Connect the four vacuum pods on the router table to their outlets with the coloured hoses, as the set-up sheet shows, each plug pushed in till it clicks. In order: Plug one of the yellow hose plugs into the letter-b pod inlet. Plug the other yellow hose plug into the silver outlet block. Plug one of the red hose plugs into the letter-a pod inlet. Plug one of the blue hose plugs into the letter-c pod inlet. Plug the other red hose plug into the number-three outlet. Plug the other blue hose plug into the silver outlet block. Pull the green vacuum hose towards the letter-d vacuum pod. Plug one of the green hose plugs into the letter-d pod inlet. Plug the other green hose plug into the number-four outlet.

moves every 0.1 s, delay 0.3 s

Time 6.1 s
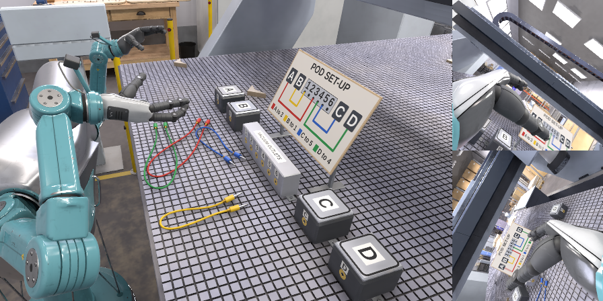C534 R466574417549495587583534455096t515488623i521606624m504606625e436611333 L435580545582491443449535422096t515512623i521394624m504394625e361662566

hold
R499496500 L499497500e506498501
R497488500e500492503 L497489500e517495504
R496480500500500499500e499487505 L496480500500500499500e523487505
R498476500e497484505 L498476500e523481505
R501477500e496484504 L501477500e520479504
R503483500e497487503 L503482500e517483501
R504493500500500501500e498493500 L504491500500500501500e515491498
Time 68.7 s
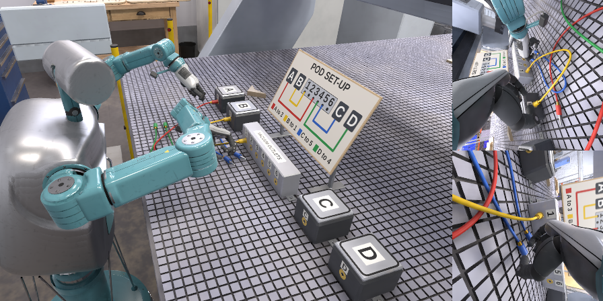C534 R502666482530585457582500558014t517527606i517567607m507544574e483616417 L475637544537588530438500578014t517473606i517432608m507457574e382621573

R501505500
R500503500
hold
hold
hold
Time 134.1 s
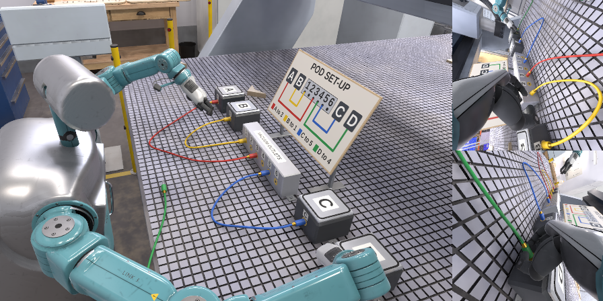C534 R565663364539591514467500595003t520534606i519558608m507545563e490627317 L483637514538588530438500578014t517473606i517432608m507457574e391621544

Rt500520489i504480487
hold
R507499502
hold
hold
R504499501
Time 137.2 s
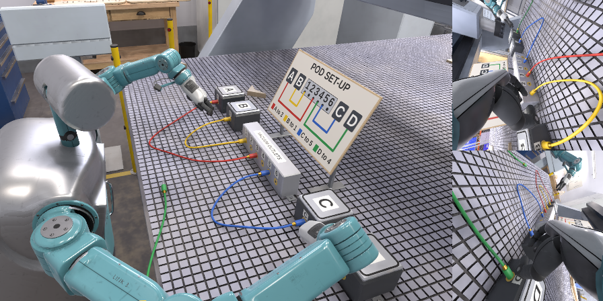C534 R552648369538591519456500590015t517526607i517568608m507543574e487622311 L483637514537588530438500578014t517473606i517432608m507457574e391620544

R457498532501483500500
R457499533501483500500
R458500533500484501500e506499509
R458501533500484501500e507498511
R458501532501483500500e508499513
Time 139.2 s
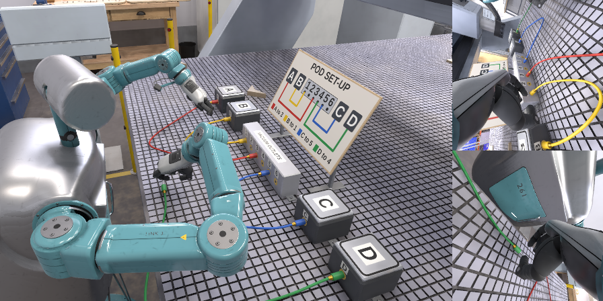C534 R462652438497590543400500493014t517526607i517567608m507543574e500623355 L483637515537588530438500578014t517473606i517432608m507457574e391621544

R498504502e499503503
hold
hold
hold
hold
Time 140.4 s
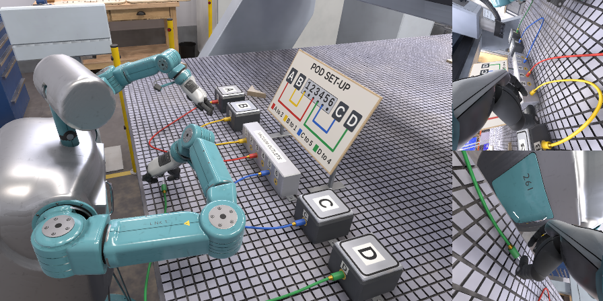C534 R453661445490590542402500478014t517526607i517567608m507543574e499628366 L483637515537588530438500578014t517473606i517432608m507457574e391620544

R500510500
R500507500
hold
R500501500
hold
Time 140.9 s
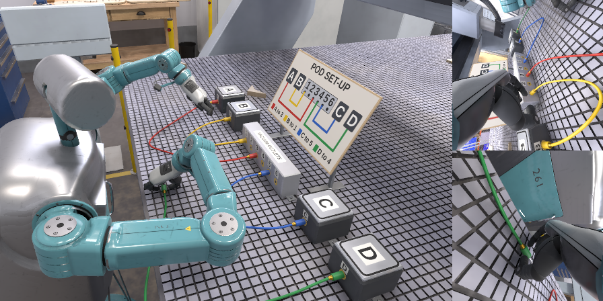C534 R453669445490590542402500478014t517526607i517567608m507543574e499632366 L483637515537588530438500578014t517473606i517432608m507457574e391620544

hold
Rt501505500i501495500
R500501500
Rt500504500i500495500
R500500500t500502500i501495500
Rt500502500i501495500
Rt500502500i501495500
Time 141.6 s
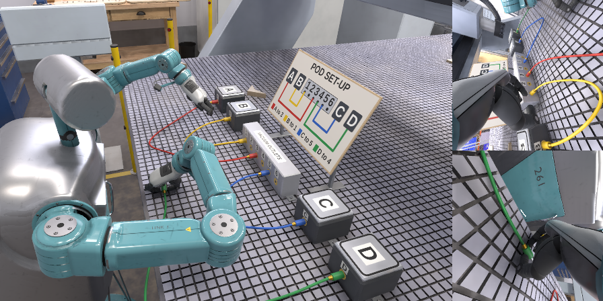C534 R453670445490590542402500478009t518529607i518564608m507543574e499633366 L483637514537588530438500578014t517473606i517432608m507457574e391620544

Rt500502498i500497498
R500499500t501510494i502490493m500500498
R500494500t502518490i503484489m500500497
R500487500t502514492i503486491m500500497e501490500
R500480500t501509495i501489494m500500497e501486501
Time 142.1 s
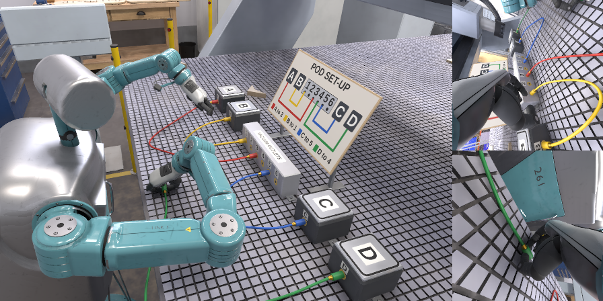C534 R453669445490590542402500478005t518531607i519559608m507543574e499633366 L483637514537588530438500578014t517473606i517432608m507457574e391620544

R500475500t500506498i501492496m500500497e501485502
R500476500m500500497e500487502
R500480500t500506497m500500497
R499488500
Ri502491495m500500497
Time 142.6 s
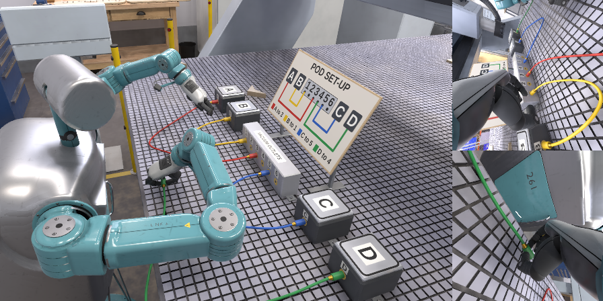C534 R453662445490590543402500478002t518534605i518559608m507543569e499628366 L483637515537588530438500578014t517473606i517432608m507457574e391621544

hold
hold
Rm500501498
R507499502500503499500
R518497506500509499500
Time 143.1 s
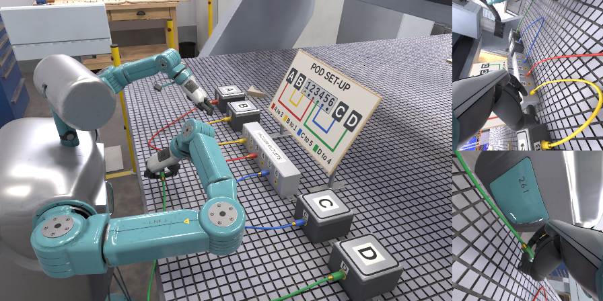C534 R453656445490590542402500478002t518534606i519559608m507544565e499625367 L483637515537588530438500578014t517473606i517432608m507457574e391620544

R529495510499515499500
R538495514499520499500e501490491
R543495516498524499500e501488492
R545496516498525499500e501490494
R543498515498525499500t501508496i502489493e500492496
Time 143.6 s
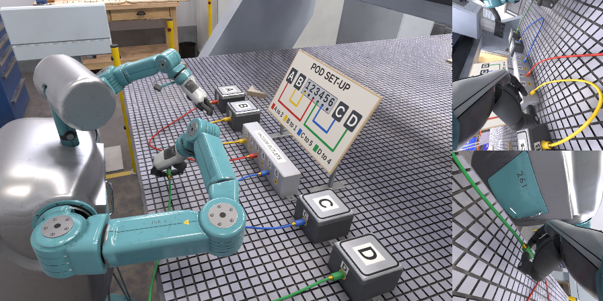C534 R460655447496590543401501490003t518534606i519559608m507545563e500624365 L483637514537588530438500578014t517473606i517432608m507457574e391620544

R542500514499525499500t501510495i502487492e499490497
R540501514499525499500t501512493i502485490e499491499
R540503514498525499500t501514492i503484489
R539505514498524499500t502516491i503482487
R537506513498524499500t503516491i502481487
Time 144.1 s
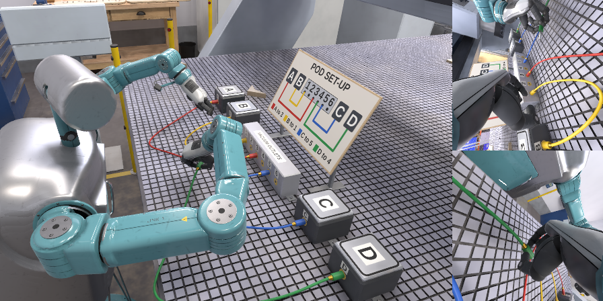C534 R483654455515592537406502533003t518534606i519559608m507545563e500619362 L483637515537588530438500578014t517473606i517432608m507457574e391620544

R534507512498525500500
R533508512498525500500e497491508
R532511512498525500500
R530512511498525500500
R525512509499521500500
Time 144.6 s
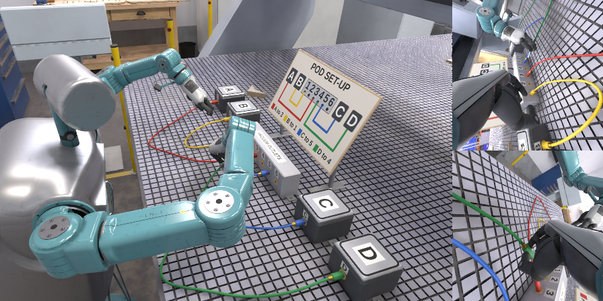C534 R504657461529593523429505571002t518534605i518558607m507545563e499616365 L483637514537588530438500578014t517473606i517432608m507457574e391620544

R517510507500515500500
R509506504500509500500
R503503501t501513494i503484490m500501499
R501500500t501509496i503488492m500501498
R500500500500501500500t500505498i501491495
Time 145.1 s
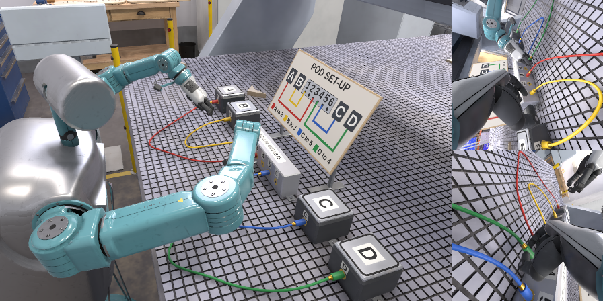C534 R518662465534594507462507592002t518534605i518558607m507545563e497614371 L483637515537588530438500578014t517473606i517432608m507457574e391620544

Ri499491494
Rt502505498m500500501
hold
hold
hold
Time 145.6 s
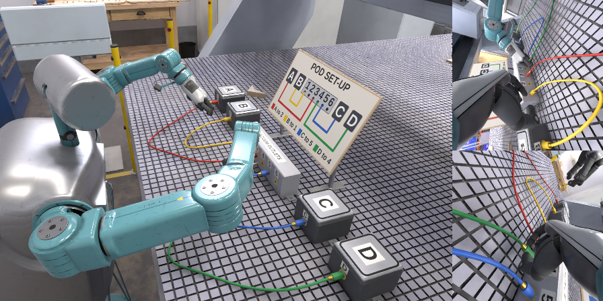C534 R519663465534594506465507594003t517534606i519559608m507546561e497614372 L483637514537588530438500578014t517473606i517432608m507457574e391620544

hold
hold
R503500500499501502500
R504500501498501505500
R505501502
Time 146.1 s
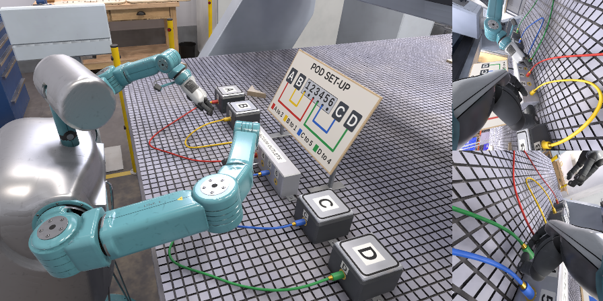C534 R519663466534594506465507594004t518533606i518559607m507546562e497614372 L483637515537588530438500578014t517473606i517432608m507457574e391620544

R505500503t501507496
R505500502
R506500502t501506497
R505500502t500506497i502491495
R505500502
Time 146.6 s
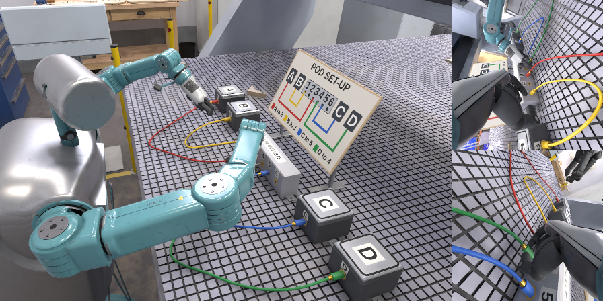C534 R521663466530595504466507594004t518533606i518558607m507546562e497615375 L483637515537588530438500578014t517473606i517432608m507457574e391620544

R504500501i502490494
R503500501i501491495
hold
Ri502491495
hold
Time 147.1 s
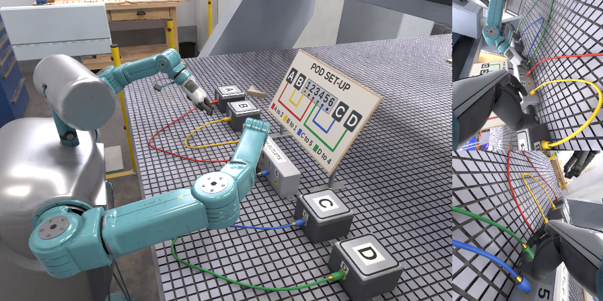C534 R524663467530595504466507594004t518533606i519559607m507546562e496616376 L483637514537588530438500578014t517473606i517432608m507457574e391620544

hold
R502500500501500497500
R503500501502500494500e501494495
R504499501502500492500
R504499501503500493500t501507497i502490494
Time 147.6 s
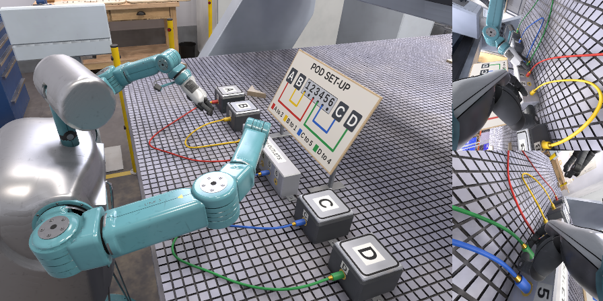C534 R524663467530595504466507594004t518533606i519559607m507546562e496617377 L483637514537588530438500578014t517473606i517432608m507457574e391620544

R505500501502500495500t501509496i502488493
R505500501501500497500t501511494i502486491
R505500502t501513493i502485490
R505499502t501515492i503483488
R506499501t501517491i504481487
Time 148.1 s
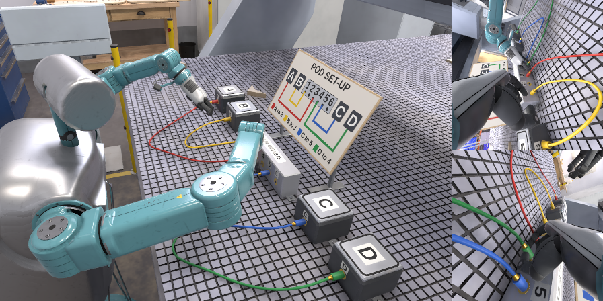C534 R526663468541591507466507594004t519533606i520559607m507546562e497614374 L483637514538588530438500578014t517473606i517432608m507457574e391621544

R507499501
R507499501
R508499501
R509499501
R509499502
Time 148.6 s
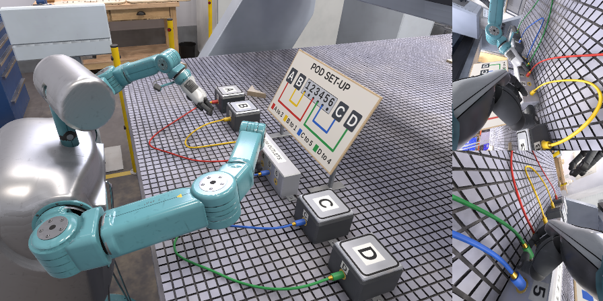C534 R527663468541591508466508594003t519534605i519558607m507546562e497615375 L483637514538588530438500578014t517473606i517432608m507457574e391620544

R509499502
R509499502
R510499502
R510499502
R510499502
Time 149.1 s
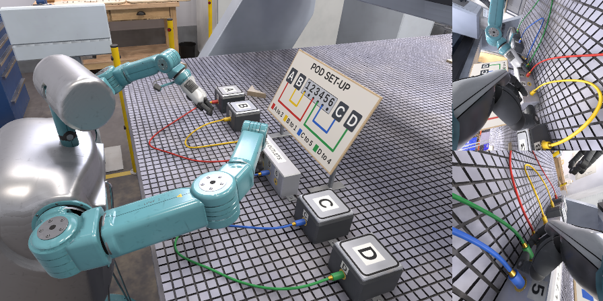C534 R528663469541591508466507594003t519534605i519558607m507546562e496616376 L483637514538588530438500578014t517473606i517432608m507457574e391620544

R510499502
Rt501517490i504482488
hold
hold
hold
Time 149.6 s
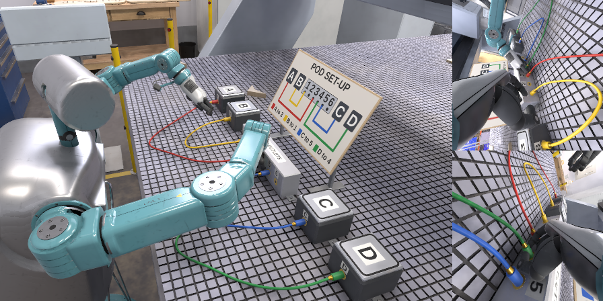C534 R530663469541591508465507593003t519534605i519558607m507546562e496617378 L483637514538588530438500578014t517473606i517432608m507457574e391620544

hold
R505498500
R502498499
R499499499
R497499498
hold
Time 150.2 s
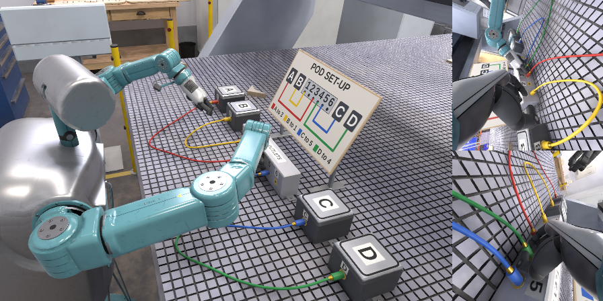C534 R530663469542591508465508593003t520534605i518559608m507546562e496617378 L483637514538588530438500578014t517473606i517432608m507457574e391621544

hold
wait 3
R498498499t501509496i502490494
Rt501500500i500499500
R498497500t500499500i500501500
Rt500498500
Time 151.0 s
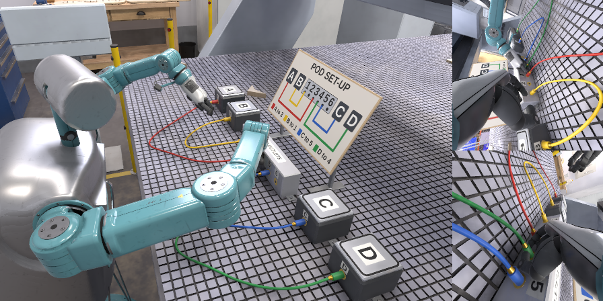C534 R530663469542591508466507594003t519535605i518559608m507546562e496616376 L484637515537588530438500578014t517473606i517432608m507457574e391621544

Rt500497500i500501499
R499497500t500497501i500502499
R498493499t499493500i499508499m500499504
R497487498t499495501i499506500m500499506
R494479498t499497500m500500506e499487497
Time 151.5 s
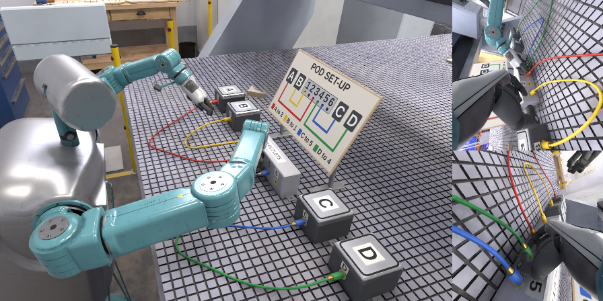C534 R529663469542591508466507594006t519532606i518561609m507546562e496616376 L483637514537588530438500578014t517473606i517432608m507457574e391620544

R492473495t499500500m500500506e499483494
R492473483500502500500m500499505e501480480
R494475470501504500500m500499504e503480466
R497480458502505500500e504484454
R500485451502506500500m500500502e502487448
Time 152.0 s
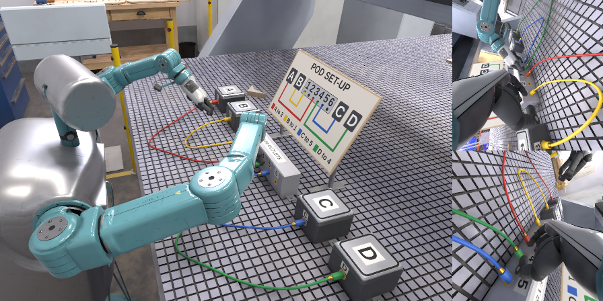C534 R527654468542590508466508594015t518526607i517568608m507545569e496611375 L483637515537588530438500578014t517473606i517432608m507457574e391621544

R503490447501506500500
R503490446500506500500
R503492446501506499500
R504493447501506499500e491500450
R505494447501506500500e487501453
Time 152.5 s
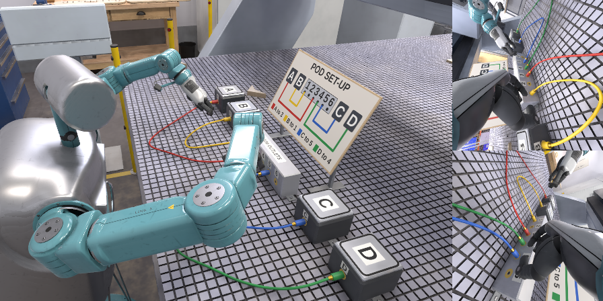C534 R526644446543590507475505597014t517526606i517568608m507544574e497603351 L483637515537588530438500578014t517473606i517432608m507457574e391621544

R504495447500506500500e484502454
R505495446500506500500e482506455
R505495446501506499500e480509457
R505496446501506499500e478510460
R505496447501506499500
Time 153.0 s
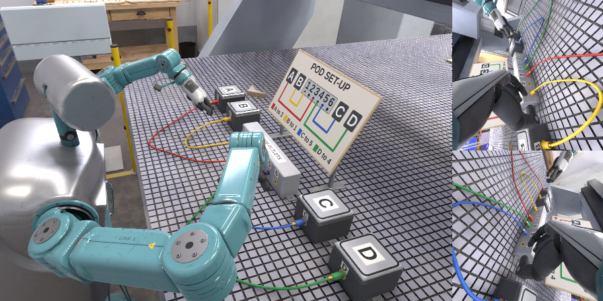C534 R527641418545589504486503599014t517526606i517568608m507544574e491603325 L483637515538588530438500578014t517473606i517432608m507457574e391621544

R505497447501506500500
R505497449500506500500
R504498457500505499500
R503498469500504499500
R502499484
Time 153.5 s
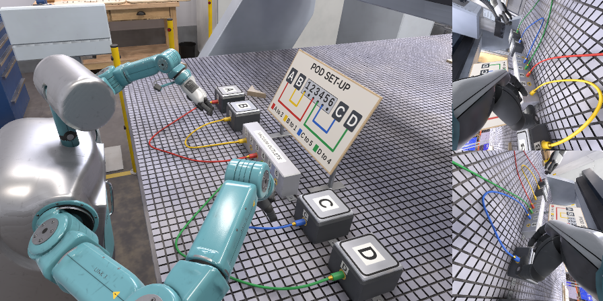C534 R530638390547588501497501600014t517526606i517568608m507544574e478610303 L483637515537588530438500578014t517473606i517432608m507457574e391621544

R501500495
hold
hold
hold
hold
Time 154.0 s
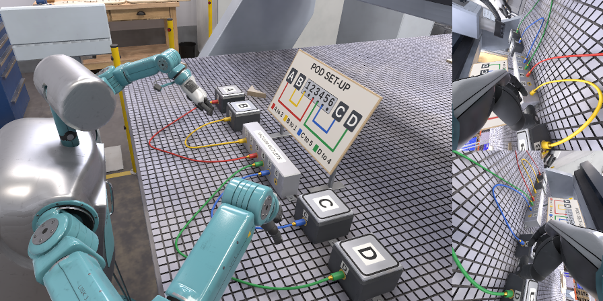C534 R531637376548588499502500600014t517526606i517568608m507544574e471614296 L483637515537588530438500578014t517473606i517432608m507457574e391621544

hold
hold
hold
hold
hold
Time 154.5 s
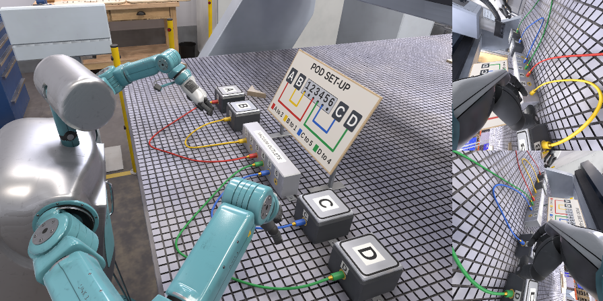C534 R531638376548588498502501600014t517526606i517568608m507544574e472614296 L483637515537588530438500578014t517473606i517432608m507457574e391621544

hold
hold
hold
hold
hold
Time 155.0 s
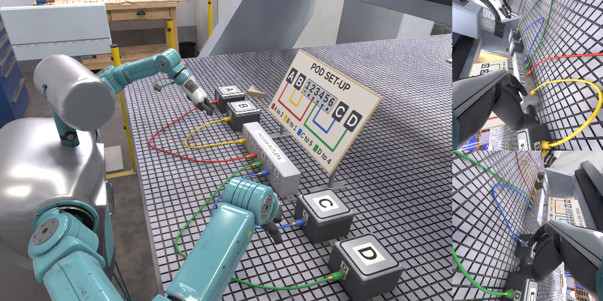C534 R531638376548588498502501600014t517526606i517568608m507544574e472614296 L483637514537588530438500578014t517473606i517432608m507457574e391621544

done
